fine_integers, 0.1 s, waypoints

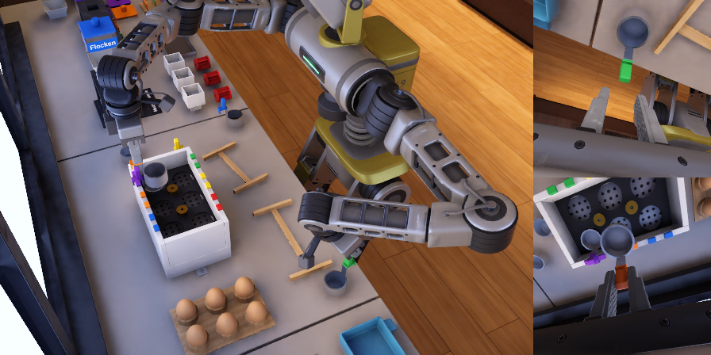R 532 7 272, 0 0 -100, 10 99 0, 15. L 179 326 142, -49 -10 -87, 20 -98 0, 33. Base. Camera 629 900 1070, -29 -64 -71, -91 41 0
53230,665,27238,1599,31350,21,1493,17856,32590,14208,29735,2931,-7900,3325,0,0,0

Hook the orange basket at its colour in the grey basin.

53204,1335,23638,1197,31359,38,0,17873,32599,14220,29782,2701,-7837,3325,56,0,-3
